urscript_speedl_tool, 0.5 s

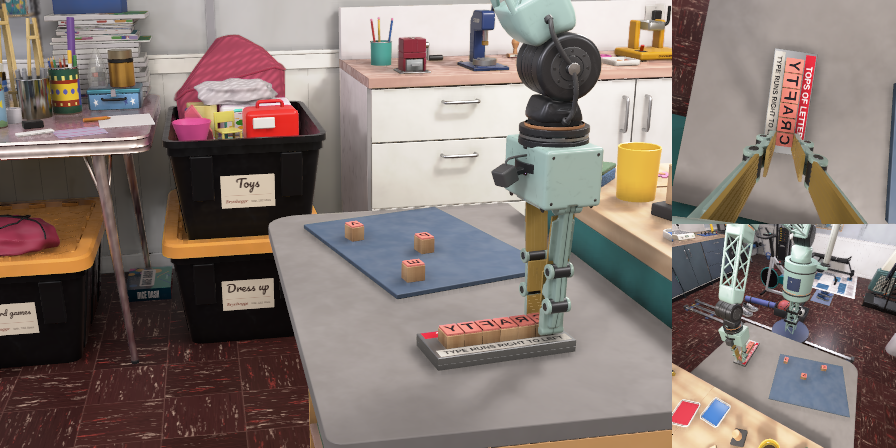R 280 468 1099, 0 100 0, -26 0 97, 31. Base. Camera 1225, 0 29 96, 100 2 0

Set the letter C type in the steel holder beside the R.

speedl(in_tool([0.000, 0.000, 0.002, 0.00, 0.00, 0.00]), a=5)
rq_move(189)
set_base([0.000, 0.000, 0.000])
